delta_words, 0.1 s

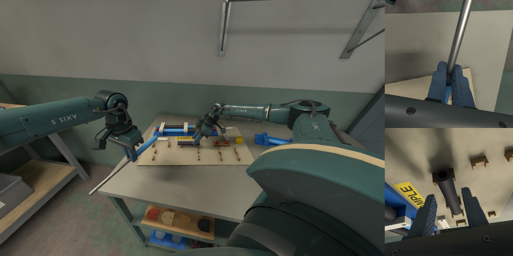R 13 434 524, -52 86 -1, 0 -1 -100, 37. L -216 346 320, -1 100 0, -90 -1 43, 9. Base. Head -40 34. Camera 1286, 0 56 83, 100 0 0

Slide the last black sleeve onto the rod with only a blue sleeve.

R left 11 down 16 cw 1 L left 1 up 1 ccw 27 close 9 B500500500 E500500
